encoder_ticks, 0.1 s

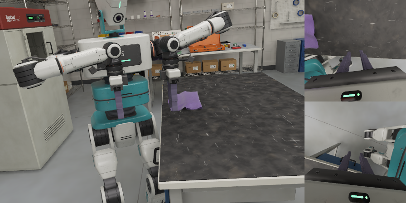R joints 92 23 -81 123 -83 97 20, 307 -49 244, -1 0 -100, -99 15 1, 36. L joints 121 47 -112 129 -73 78 -22, 337 172 244, 0 0 -100, 99 -15 0, 36. Torso joints 305. Base. Camera 1284 -180 606, -92 25 -31, 29 95 -9
3089,2311,1130,3452,1103,3157,2272,36,3421,2581,769,3517,1214,2935,1796,36,305,0,0,2048

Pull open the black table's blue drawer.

3090,2310,1130,3455,1103,3157,2275,36,3422,2581,770,3520,1214,2934,1798,36,305,-30,0,2042
